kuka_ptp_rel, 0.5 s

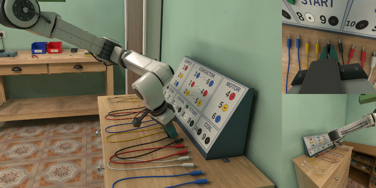R joints -35 65 100 102 -34 -87 -91, 822 -111 20, 47 17 -86, 34 -94 0, 12. Torso joints 593. Base. Camera 544 -863 451, 20 92 -33, 98 -21 1

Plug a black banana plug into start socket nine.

PTP_REL {A1 -1.17, A2 3.72, A3 -4.28, A4 0.49, A5 -10.89, A6 0.13, A7 7.78}
GRIP(0.2)
